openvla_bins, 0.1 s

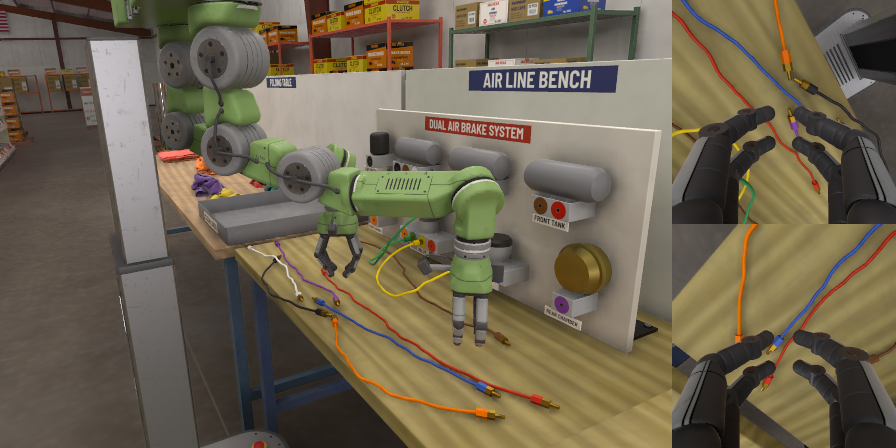R 234 193 905, 3 96 29, 20 -29 93, 19, tips 19 -17 146, 18 17 147, -18 17 146, -18 -18 146. L 9 107 1219, 4 95 30, -98 -2 18, 18, tips 19 17 146, 18 -17 146, -18 -17 146, -18 17 146. Base. Camera 1360, -4 -96 -28

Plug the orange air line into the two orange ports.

128 140 115 128 134 129 38 128 128 128 128 128 128 128 128 128 128 128 128 126 140 116 127 118 124 37 128 128 128 128 128 128 128 128 128 128 128 128 128 128 128
